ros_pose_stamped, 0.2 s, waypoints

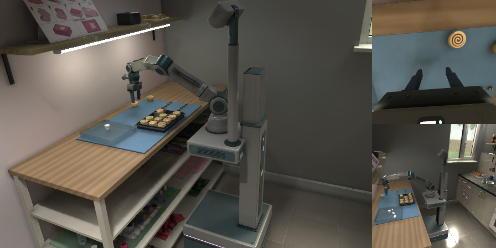R 692 -51 103, 4 0 -100, 2 -100 1, 60. Base. Camera -559 1552 781, 44 -80 -40, -89 -46 -6
pose: {position: {x: 0.6920, y: -0.0507, z: 0.1029}, orientation: {x: 1.000, y: 0.012, z: 0.018, w: 0.003}}
gripper: {position: 0.0597}
base: {forward: 0.0000, left: 0.0000, turn_left: 0.000}

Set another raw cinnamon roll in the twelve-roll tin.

pose: {position: {x: 0.7339, y: -0.0929, z: 0.1030}, orientation: {x: 0.999, y: -0.031, z: 0.027, w: 0.003}}
